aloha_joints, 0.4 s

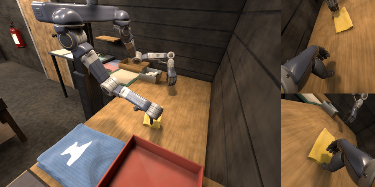R joints -17 38 33 48 22 -97 -111, 492 -61 863, -3 12 -99, -22 97 12, 47, tips 15 16 124, 21 78 125, 3 78 126, -13 78 122, -27 80 109. L joints 69 38 -52 71 59 -87 -75, 453 392 914, -5 8 -100, -58 81 9, 51, tips 15 -14 124, 22 -80 125, 4 -80 126, -13 -80 121, -28 -82 110. Torso joints 711. Base. Camera 674 -651 1469, -36 75 -55, 89 46 5
[1.209, 0.656, -0.901, 1.236, 1.036, -1.518, -1.309, 0.53, 0.015, -0.014, 0.124, 0.022, -0.080, 0.125, 0.004, -0.080, 0.126, -0.013, -0.080, 0.121, -0.028, -0.082, 0.110, -0.299, 0.656, 0.579, 0.833, 0.375, -1.693, -1.935, 0.49, 0.015, 0.016, 0.124, 0.021, 0.078, 0.125, 0.003, 0.078, 0.126, -0.013, 0.078, 0.122, -0.027, 0.080, 0.109, 0.711, 0.000, 0.000, 0.000]

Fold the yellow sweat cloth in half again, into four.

[1.213, 0.662, -0.898, 1.225, 1.042, -1.525, -1.327, 0.53, 0.015, -0.014, 0.124, 0.021, -0.079, 0.125, 0.004, -0.080, 0.126, -0.013, -0.080, 0.121, -0.028, -0.082, 0.110, -0.272, 0.665, 0.566, 0.737, 0.367, -1.638, -1.987, 0.49, 0.015, 0.015, 0.124, 0.021, 0.077, 0.125, 0.004, 0.078, 0.126, -0.013, 0.078, 0.122, -0.027, 0.080, 0.109, 0.711, 0.000, 0.000, 0.000]
